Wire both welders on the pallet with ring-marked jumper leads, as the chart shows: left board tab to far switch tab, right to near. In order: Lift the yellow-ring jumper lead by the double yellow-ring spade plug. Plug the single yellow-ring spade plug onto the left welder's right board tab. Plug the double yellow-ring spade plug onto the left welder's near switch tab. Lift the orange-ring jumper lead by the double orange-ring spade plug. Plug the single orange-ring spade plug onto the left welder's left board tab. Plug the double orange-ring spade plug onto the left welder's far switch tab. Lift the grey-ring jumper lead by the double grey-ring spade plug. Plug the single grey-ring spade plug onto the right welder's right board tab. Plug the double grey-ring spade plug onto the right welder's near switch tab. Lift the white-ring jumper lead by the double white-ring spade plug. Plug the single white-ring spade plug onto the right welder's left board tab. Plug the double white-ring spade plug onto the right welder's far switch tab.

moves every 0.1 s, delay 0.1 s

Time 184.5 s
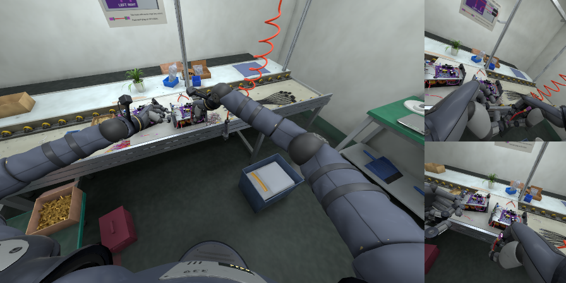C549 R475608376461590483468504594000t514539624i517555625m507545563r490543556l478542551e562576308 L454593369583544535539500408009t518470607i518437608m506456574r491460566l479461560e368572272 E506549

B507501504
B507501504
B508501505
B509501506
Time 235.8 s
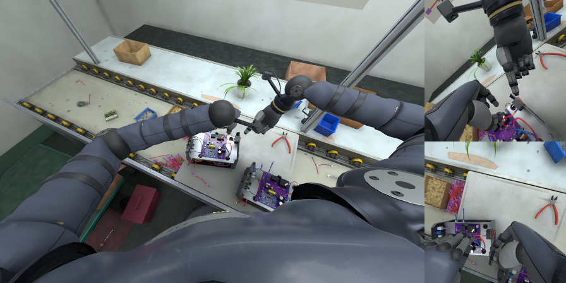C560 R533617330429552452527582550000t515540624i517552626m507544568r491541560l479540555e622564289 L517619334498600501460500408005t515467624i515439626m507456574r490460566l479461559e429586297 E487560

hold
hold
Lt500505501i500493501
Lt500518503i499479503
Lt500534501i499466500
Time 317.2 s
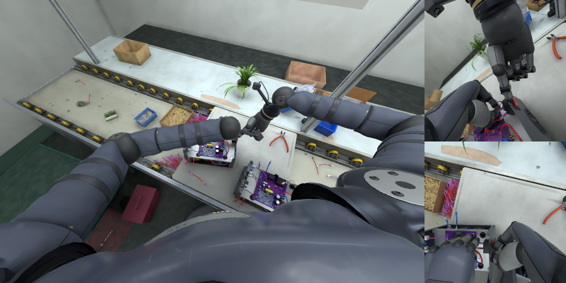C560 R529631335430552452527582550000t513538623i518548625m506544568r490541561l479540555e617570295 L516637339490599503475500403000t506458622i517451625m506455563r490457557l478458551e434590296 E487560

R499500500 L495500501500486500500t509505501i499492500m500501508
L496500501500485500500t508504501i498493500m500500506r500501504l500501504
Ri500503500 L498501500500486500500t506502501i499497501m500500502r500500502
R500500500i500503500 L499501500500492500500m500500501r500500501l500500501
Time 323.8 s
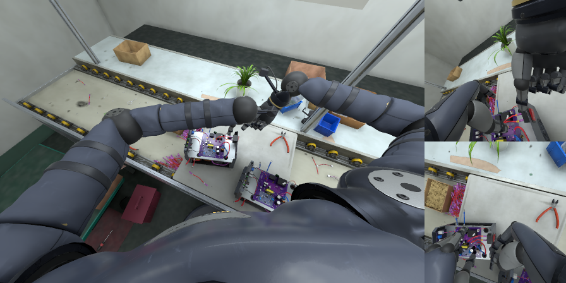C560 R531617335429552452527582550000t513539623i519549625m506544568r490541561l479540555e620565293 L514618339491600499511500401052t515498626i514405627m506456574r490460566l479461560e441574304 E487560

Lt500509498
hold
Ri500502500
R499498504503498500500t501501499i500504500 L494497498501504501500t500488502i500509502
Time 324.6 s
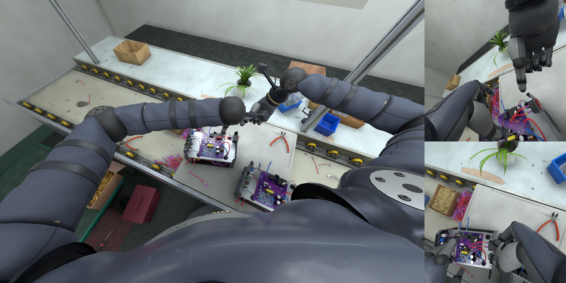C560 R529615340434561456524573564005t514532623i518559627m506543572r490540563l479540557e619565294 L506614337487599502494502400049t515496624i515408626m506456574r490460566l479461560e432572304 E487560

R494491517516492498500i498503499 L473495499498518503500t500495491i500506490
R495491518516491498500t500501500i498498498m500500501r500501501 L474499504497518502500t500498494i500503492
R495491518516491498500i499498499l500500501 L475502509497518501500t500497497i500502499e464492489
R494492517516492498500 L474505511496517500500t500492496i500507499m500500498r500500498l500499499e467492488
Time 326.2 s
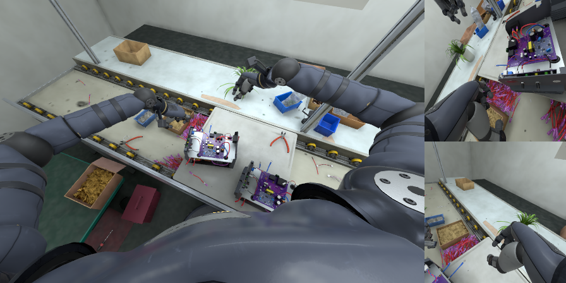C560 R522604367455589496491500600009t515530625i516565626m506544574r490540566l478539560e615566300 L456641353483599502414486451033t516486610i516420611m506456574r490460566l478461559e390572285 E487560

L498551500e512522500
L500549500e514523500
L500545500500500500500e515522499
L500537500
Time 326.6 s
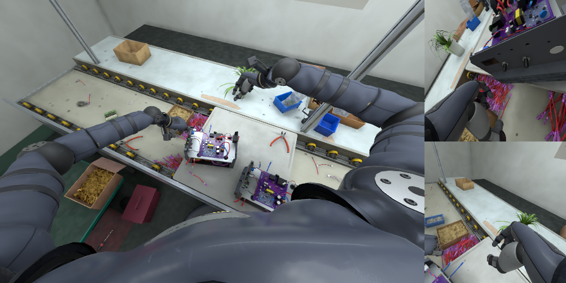C560 R522604367455589496491500600009t515530625i516565626m506544574r490540566l478539560e615566300 L455660354483599502413486452033t516486610i516420611m506456574r490460566l478461559e395582284 E487560

L500527500
L500516499
L501506499
L500501500
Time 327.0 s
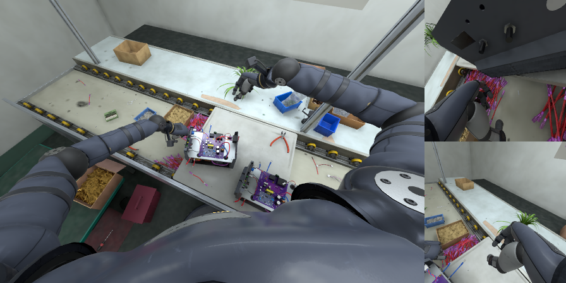C560 R522604367455589496491500600009t515530625i516565626m506544574r490540566l478539560e615566300 L455673353483599502413486452033t516486610i516420611m506456574r490460566l478461559e400589284 E487560

hold
hold
L504509499
L508518498
L507520498500501500500
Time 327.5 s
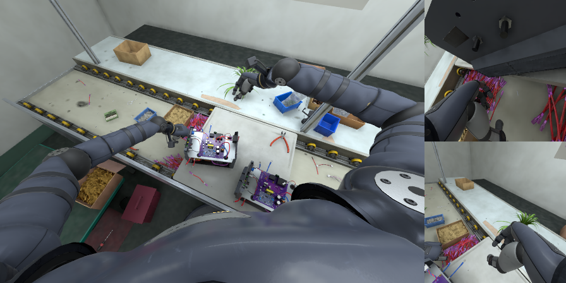C560 R522604367455589496491500600009t515530625i516565626m506544574r490540566l478539560e615566301 L456676353483599502413486452033t516486610i516420611m506456574r490460566l478461559e401590284 E487560

L503516500
L500509500
L499503498
L496503495500503501500
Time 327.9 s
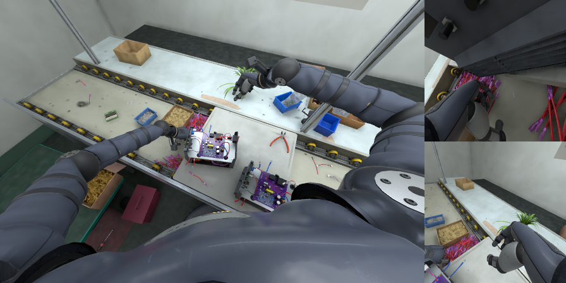C560 R522604368454589496491500600009t515530625i516565626m506544574r490540566l478539560e614566301 L457681353484599503413487453032t516486610i516421610m506456574r490460566l478461559e405594284 E487560

L493502492500507501500i500498501
L491501491500508500500
L489501490500508500500i500499500
L488501490500509501500
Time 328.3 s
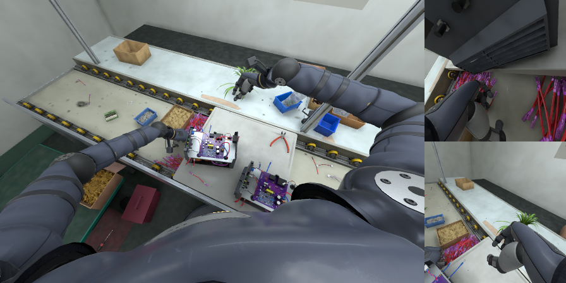C560 R522604367454589495491500600009t515530625i516565626m506544574r490540566l478539560e614566300 L455681350484599505409487460034t516486610i515419611m506456574r490460566l478461559e402594282 E487560

L488501491499509501500i500501500
L488501492499509500500
L487501494500508500500i500502501e493497497
L486501495500508500500
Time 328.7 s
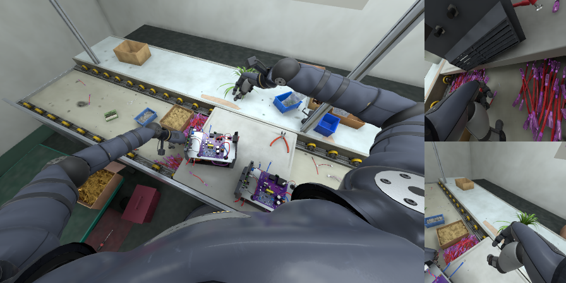C560 R522604367454589496491500600009t515530625i516565626m506544574r490540566l478539560e615566300 L450681347484599507404487474034t516486610i515418610m506456574r490460566l478461559e399594280 E487560

L485501495499509501500i500502501
L486501496499509501500i500502500
L486501497500508500500
L485501498500508500500i500502500
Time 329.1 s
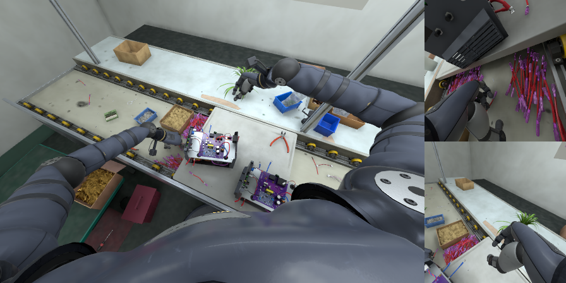C560 R522604367454589496491500600009t515530625i516565626m506544574r490540566l478539560e615566301 L444681345485598509402486487033t516486610i515419611m506456574r490460566l478461559e397593279 E487560

L486499500500508500500i500502500
L496492501
L508485501
L512484501i500499500
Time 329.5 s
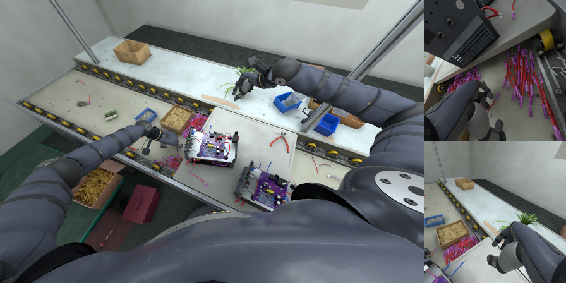C560 R522604367455589496491500600009t515530625i516565626m506544574r490540566l478539560e615566300 L441679345486598510401487495032t516486610i515421611m506456574r490460566l478461559e396593278 E487560

L510487500
L506492500
L502497500500501500500
hold
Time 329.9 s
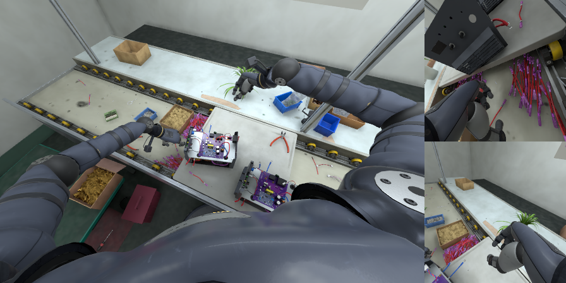C560 R522604367454589496491500600009t515530625i516565626m506544574r490540566l478539560e614566300 L444675345486598510401486495033t515486610i515420611m506456574r490460566l478461559e394590279 E487560

hold
R500500500 L502501498501496498500t501497497i501503497
L503502497502493497500t502489496i502511497
L503503496503492496500t501489497i501511498
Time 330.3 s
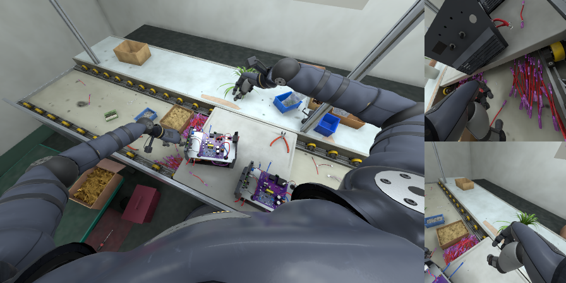C560 R522604367454589496491500600009t515530625i516565626m506544574r490540566l478539560e614566300 L445675344487599511401488492030t516484608i516422609m506456574r490460566l478461559e394591278 E487560

L503503497503492495500t501490499i501511500e492502491
L503503496503492496500t501493500i501505500
L503503496503492496500i501504500
L504503496503492495500t500501500i500502499
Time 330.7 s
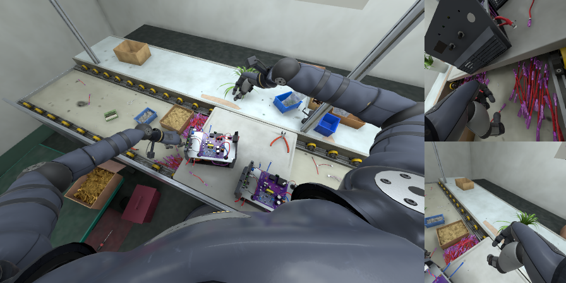C560 R522604367454589495491500600009t515530625i516565626m506544574r490540566l478539560e615566300 L447676343492599514402495479011t518472607i518434608m506457574r490460566l478461559e391591274 E487560

L503502497503492496500t499503499i501506498m500500499r500500499l501500499
L502501498502495498500t500501500i500501500m500499500l501500500
Lt500498499i500502499m500500499
Lt501491497i501506497m500500497r500500498l500500498
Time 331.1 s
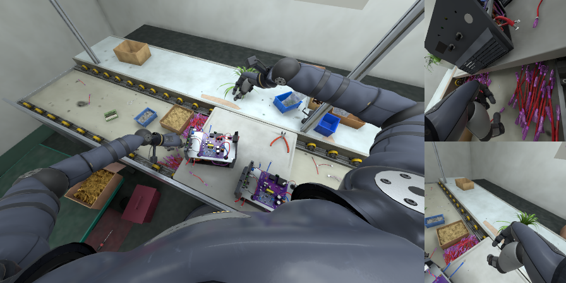C560 R522604367454589496491500600009t515530625i516565626m506544574r490540566l478539560e615566301 L448677342495598517404500470011t517473606i518438607m506456574r490460566l479461559e389593271 E487560

Lt500499500i500501500m500500501r500500501l500500501
L499502500t500500501i499497502m500500502r500500501
L499509501500498500500m500500502
L499516502500497500500
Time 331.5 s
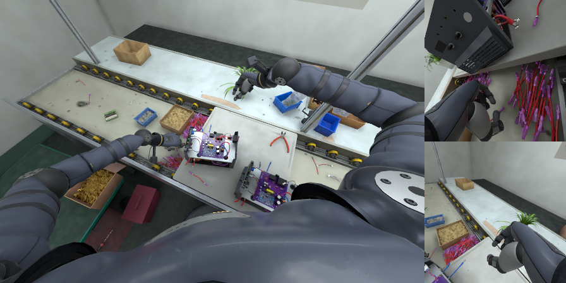C560 R522604367454589496491500600009t515530625i516565626m506544574r490540566l478539560e615566300 L448677342495598517404500470007t518469606i518439607m506457574r490460566l479461559e389593270 E487560

L500516502
L500512501
L500506500
hold
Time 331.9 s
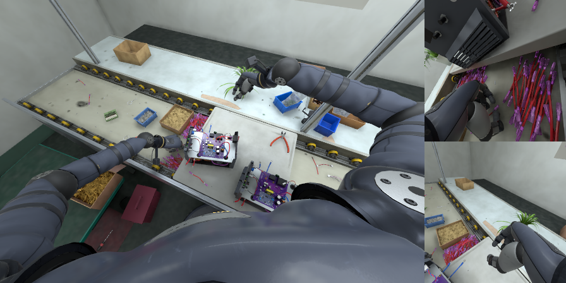C560 R522604367455589496491500600009t515530625i516565626m506544574r490540566l478539560e614566300 L447683343495599516405500468008t518470606i518437607m506456574r490460566l479461560e392597270 E487560

hold
Lt500495500i501504500
hold
L499501499i500504501
L499500499t500498500i500504501
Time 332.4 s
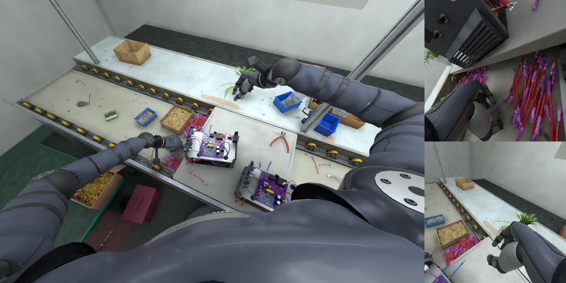C560 R522604367454589496491500600009t515530625i516565626m506544574r490540566l478539560e614566301 L448683343495598517405500468003t518466606i519440607m506457574r490460566l479461560e392597271 E487560

L499500499i500504501
Lt500498500i501505500
Lt500498500i501505500
Lt500499500i500501500
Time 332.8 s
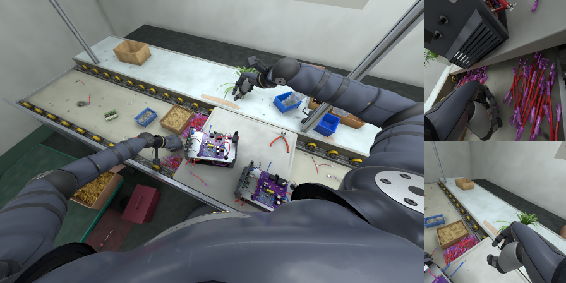C560 R522604367454589496491500600009t515530625i516565626m506544574r490540566l478539560e615566301 L448683343495598516405500468000t518464606i519444608m506457574r490460566l479461560e392597270 E487560

L499500499t500500499i500501499m500500499r500500499l500500499
Lt500498498i500503498m500500497r500500497l500500497
L500500500
Lt501497499m500500497r500500497l501500497
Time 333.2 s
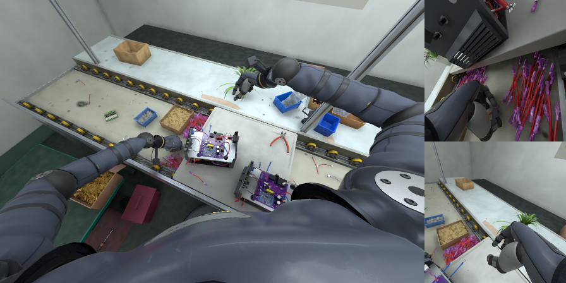C560 R522604367454589496491500600009t515530625i516565626m506544574r490540566l478539560e615566301 L447683343494598516405500468000t517464606i519445608m506457573r490460565l479461559e392596270 E487560

Lm500500497r500500497
Lm500500497r500500497l500500498
Lm500500497r500500497l500500498
L500498500m500500497r500499498
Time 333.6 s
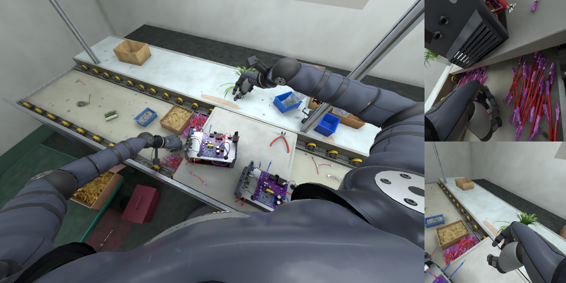C560 R522604367454589496491500600009t515530625i516565626m506544574r490540566l478539560e615566301 L447683343494598516405500468000t518464606i519446608m506456569r491460561l479460555e392596270 E487560

L500494500l500499498
R494500498500499500500 L500487500
R482501495500496500500 L500481500i501503499m500499499r499499499l500499499
R469502491500492500500 L499471500
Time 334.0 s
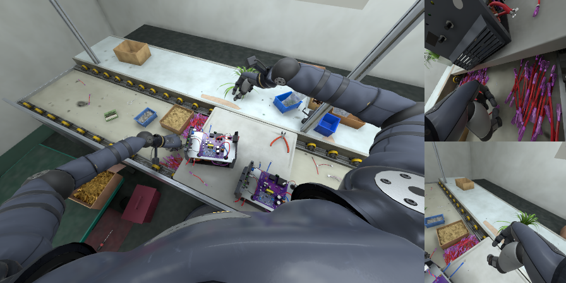C560 R522604367455589495491500600009t515530625i516565626m506544574r490540566l478539560e614566301 L447681343495599516405500468000t518463606i519446608m507456566r491459559l479460553e390595270 E487560

R460503488500490500500 L500458500
R459503487500490500500 L500450500500499500500e481473500
R463502488500491500500 L500447500500498500500e482472500
R470502491500492500500 L499447500499495499500e484474499
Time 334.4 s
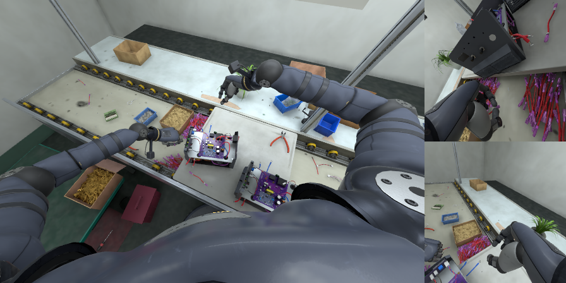C560 R508605363455589490478500598009t515530625i516565626m506544574r490540566l478539560e606571308 L448666343494598517405500468000t518464606i519446608m507455565r490459558l478459553e383586270 E487560

R477502493500494500500 L498447501499491499500
R485501495500497500500 L498447502498487499500
L497447502498484499500
L499448502498483499500
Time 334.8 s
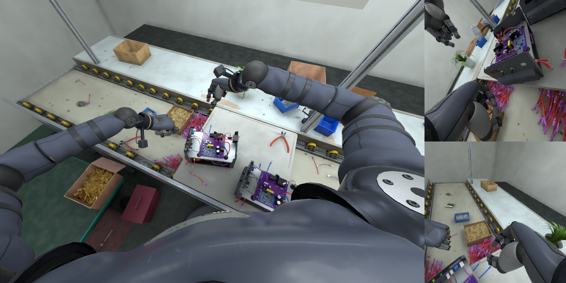C560 R496606359457589485468501595009t515530625i516565626m506544574r490540566l478539560e599573313 L447642343494599516409501458000t518464606i519446608m507455565r490459558l478459553e377575269 E487560

L503449502498482499500
L510451501499482499500
R500500500 L518454500499482499500
L525458499498482498500e511483521
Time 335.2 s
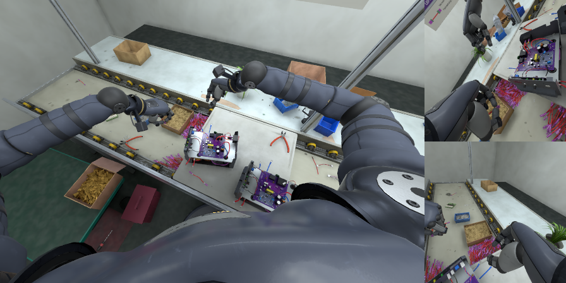C560 R495606359457589485468501595009t515530625i516565626m506544574r490540566l478539560e599573313 L448617344491599511426501433000t518464606i519446608m507455565r490459558l478459553e375567270 E487560

R500500500500499500500 L528461500498482497500
L526469501498483494500
L521479503497486489500
L516486504497489486500
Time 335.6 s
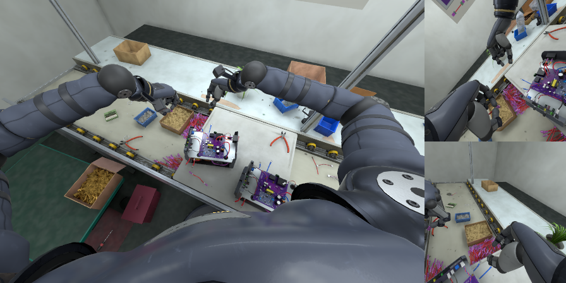C560 R495606359457589485467501595009t515530625i516565626m506544574r490540566l478539560e599573313 L459600344495600506446502416000t518464606i519446608m507455565r490459558l478459553e380562278 E487560

L512491504498490485500
L510494504499491484500
L510496505499491484500
L509498505498492484500
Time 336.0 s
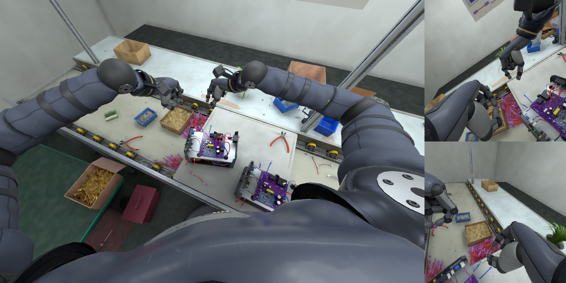C560 R495606359457589485467501595009t515530625i516565626m506544574r490540566l478539560e599573313 L466595345516599504462510408000t518464606i519446608m507455565r490459558l478459553e381565279 E487560

L509499505498492483500
L508499505498492483500
L507500505499493483500
L507500506499493483500
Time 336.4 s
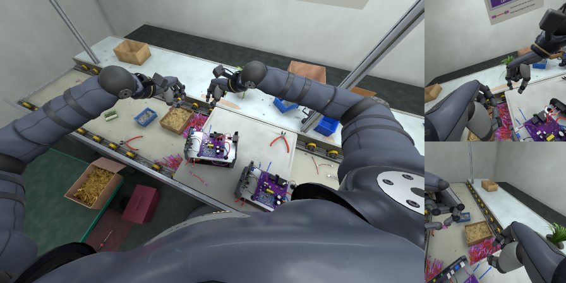C560 R495606359457589485467501595009t515530625i516565626m506544574r490540566l478539560e599573313 L471594348540592504477514404000t518464606i519446608m507455565r490459558l478459553e381571276 E487560

L508501505499492483500
L509500505499492483500
L509501504499493483500e503516493
L508501505499493483500e504518492
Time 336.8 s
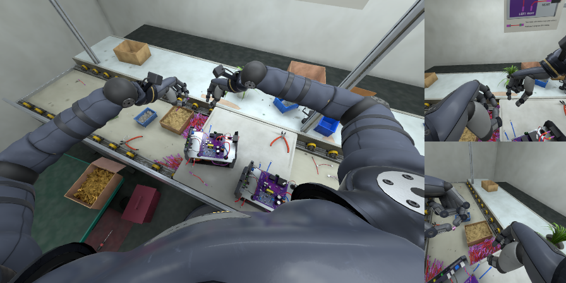C560 R495606359457589485467501595009t515530625i516565626m506544574r490540566l478539560e599573313 L475594350559580508490517402000t518464606i519446608m507455565r490459558l478459553e382579273 E487560

L508501505498493483500
L509501504498493483500
L509501504499492484500
L509501505499492484500
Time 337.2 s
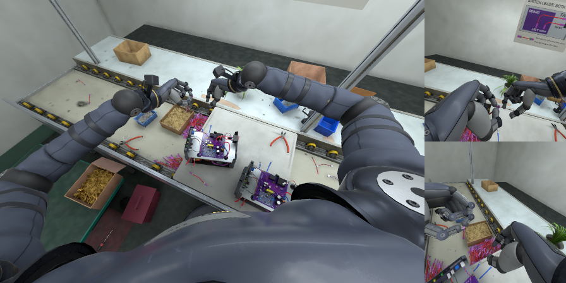C560 R495606359457589485467501595009t515530625i516565626m506544574r490540566l478539560e599573313 L480594353578560514507514401000t518464606i519446608m507455565r490459558l478459553e385588270 E487560

L509502505499492483500
L509502504499492483500
L509502504499493483500
L510502505499493483500
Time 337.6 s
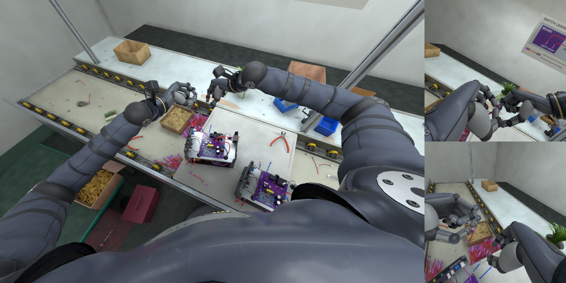C560 R495606359457589485467501595009t515530625i516565626m506544574r490540566l478539560e599573313 L484594355589540523521509403000t518464606i519446608m507455565r490459558l478459553e392601265 E487560

L510502505498492483500
L508501503499494487500
L504500501500497494500
L500500500
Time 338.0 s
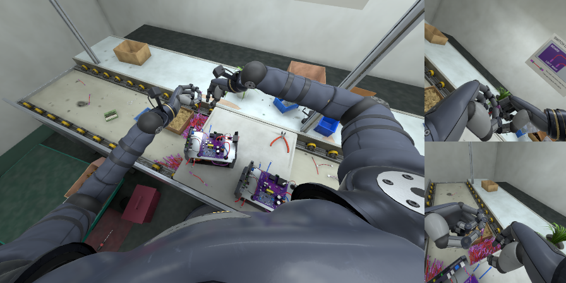C560 R495606359457589485467501595009t515530625i516565626m506544574r490540566l478539560e599573313 L488594357593519532532500405000t518464606i519446608m507455565r490459558l478459553e404614260 E487560

hold
hold
hold
hold
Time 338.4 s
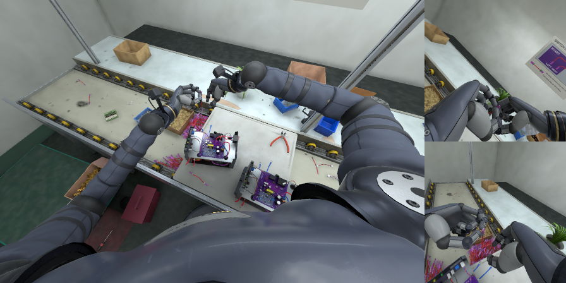C560 R495606359457589485467501595009t515530625i516565626m506544574r490540566l478539560e599573313 L488594358593517532533500406000t518464606i519446608m507455565r490459558l478459553e405614259 E487560

B500500503
B500500511
B500500525
R498500500 B500500539
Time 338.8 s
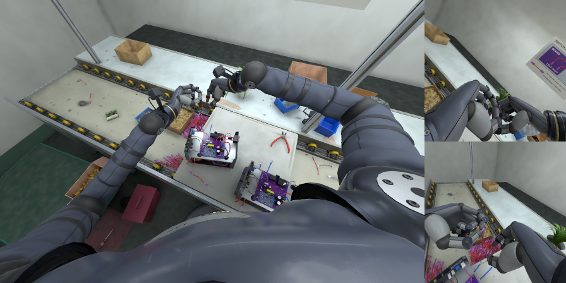C560 R495606359457589485467501595009t515530625i516565626m506544574r490540566l478539560e598573314 L488594357593517532533500406000t518464606i519446608m507455565r490459558l478459553e405614259 E487560

L498500500 B500500551
L497500500 B500500560
R498499499 B500500567
B500500572
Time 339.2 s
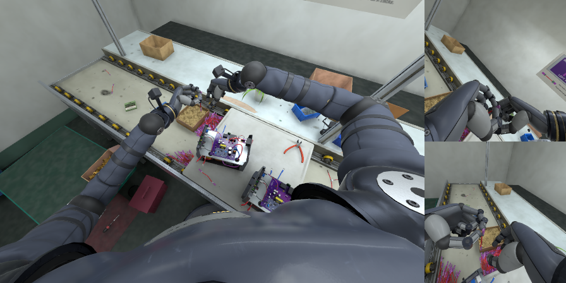C560 R495606359457589485467501595009t515530625i516565626m506544574r490540566l478539560e599573313 L488594358593517532533500406000t518464606i519446608m507455565r490459558l478459553e405614259 E487560

L500499499500499500500 B500500573
R500500500 B500500572
L500500499 B500500568
B500500562
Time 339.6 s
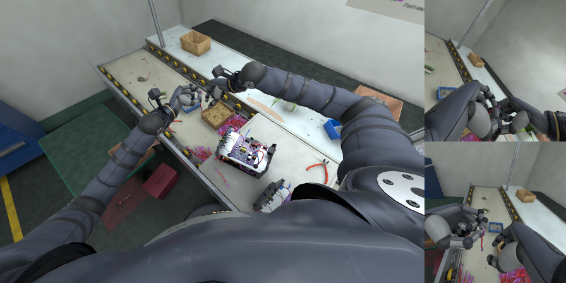C560 R494606359457589485467501595009t515530625i516565626m506544574r490540566l478539560e599573313 L488593357593517533534500406000t518464606i519446608m507455565r490459558l478459553e406615259 E487560

B500500553
B500500542
R502500500 L502500500 B500500529
B500500515
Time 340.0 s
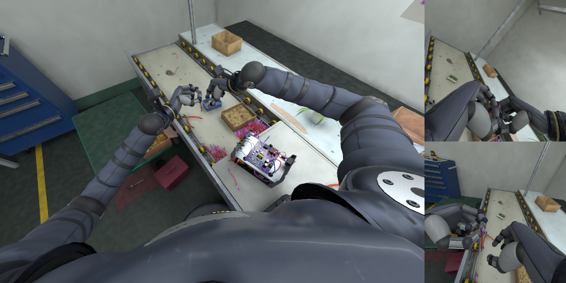C560 R495606359457589485467501595009t515530625i516565626m506544574r490540566l478539560e599573314 L488594357593517533534500406000t518464606i519446608m507455565r490459558l478459553e406615259 E487560

R503500500 L503500500500501500500 B496500504
B485500500
B471500499
B457500500
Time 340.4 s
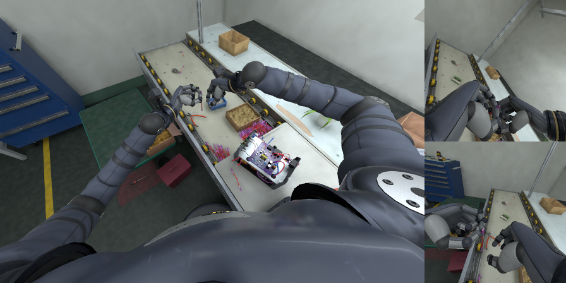C560 R495606359457589484467501595009t515530625i516565626m506544574r490540566l478539560e600573311 L488594357593517532533500406000t518464606i519446608m507455565r490459558l478459553e406614257 E487560

B448500500
R500497495 B445500500
B447500500
B454500500
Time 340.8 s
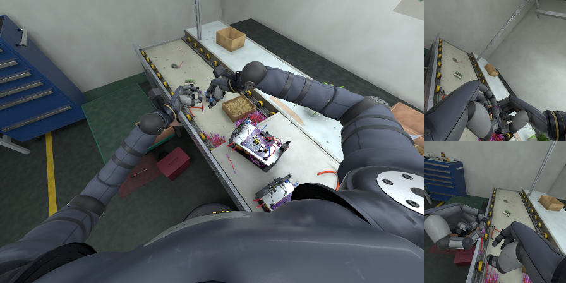C560 R495606359457589485467500595009t515530625i516565626m506544574r490540566l478539560e600573311 L488593358593517532533500405000t518464606i519446608m507455565r490459558l478459553e406615257 E487560

Lt501496499i500504498 B466500500
B480500500
B493500498
B500500490
